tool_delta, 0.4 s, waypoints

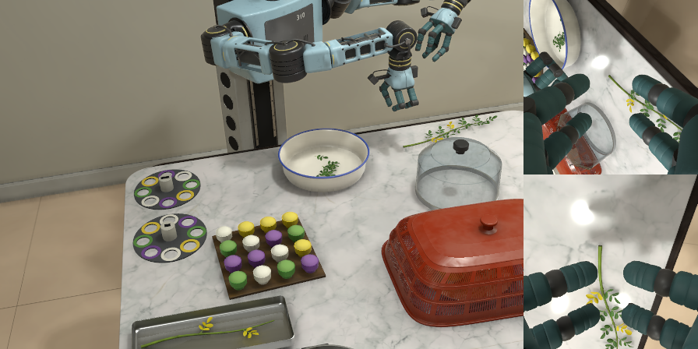R 306 904 1586, 0 100 -1, -30 1 95, 16, tips 19 -16 109, 19 16 109, -19 16 109, -19 -16 109. L 424 822 1775, -54 71 -45, 54 71 46, 32, tips 18 24 131, 19 -24 131, -19 -24 131, -19 24 131. Base. Camera 1786, -5 57 82, 100 9 0

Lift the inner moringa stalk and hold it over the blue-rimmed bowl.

R501500500500500500499i500500500m500500500r500500500 L500499500500500500501t500501500i500500500m500500500r500500500 B537542481
